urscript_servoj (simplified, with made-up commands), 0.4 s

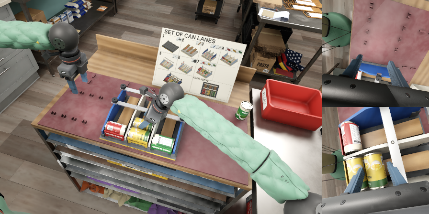R joints 98 43 -87 119 -69 70 151, 626 -18 87, -11 45 -89, 97 23 0, 56. L joints 126 59 -103 126 -65 94 -11, 569 251 195, 0 0 -100, 97 22 0, 62. Torso joints 528. Camera 190 -282 756, 60 27 -75, 48 -87 7
right: servoj([1.7053, 0.7569, -1.5253, 2.0811, -1.1993, 1.2157, 2.6381])
right: rq_move(125)
left: servoj([2.1998, 1.0342, -1.7890, 2.1996, -1.1360, 1.6463, -0.1969])
left: rq_move(111)
set_torso([0.528])

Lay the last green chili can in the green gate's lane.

right: servoj([1.7532, 0.7479, -1.4941, 2.0515, -1.1469, 1.2907, 2.6142])
